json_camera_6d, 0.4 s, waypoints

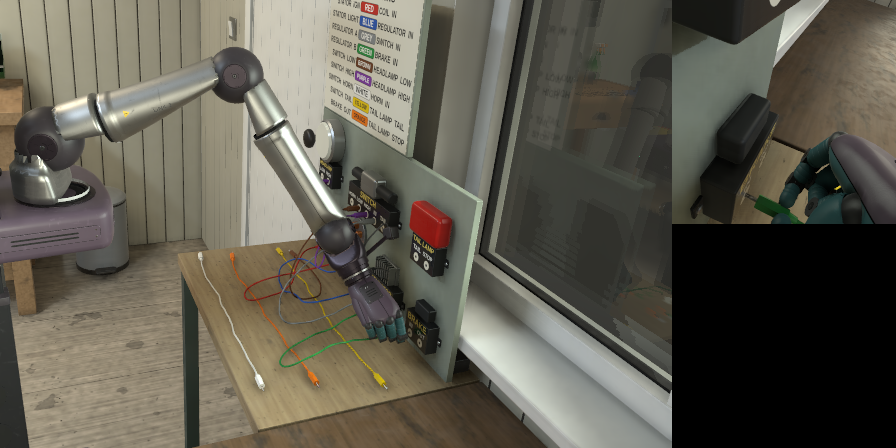R 115 225 1275, 27 82 51, 41 38 -83, 1, tips 17 34 107, 19 55 108, 7 45 62, -10 44 56, -22 42 50. Base. Camera 742, 7 -92 -39
{"arm": {"position": [0.115, 0.225, 1.275], "rotation": [0.870, -0.436, 0.232, 0.410, 0.378, -0.830], "gripper": 0.001, "thumb": [0.017, 0.034, 0.107], "index": [0.019, 0.055, 0.108], "middle": [0.007, 0.045, 0.062], "ring": [-0.010, 0.044, 0.056], "little": [-0.022, 0.042, 0.050]}, "base": [0.000, 0.000, 0.000]}

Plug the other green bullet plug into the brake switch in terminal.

{"arm": {"position": [0.120, 0.223, 1.276], "rotation": [0.870, -0.436, 0.232, 0.410, 0.377, -0.830], "gripper": 0.000, "thumb": [0.020, 0.046, 0.100], "index": [0.021, 0.043, 0.100], "middle": [0.007, 0.045, 0.063], "ring": [-0.010, 0.043, 0.056], "little": [-0.022, 0.042, 0.051]}, "base": [0.000, 0.000, 0.000]}
